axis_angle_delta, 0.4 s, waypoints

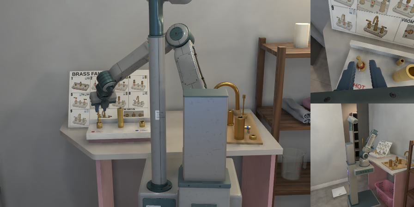R 406 455 151, 60 29 -75, 44 -90 0, 26. Base. Camera -1300 52 706, 95 8 -29, 8 -100 -2

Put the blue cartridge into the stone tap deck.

position: 1.8 -14.8 5.3; rotation: 0.07 0.21 -0.97 2.9
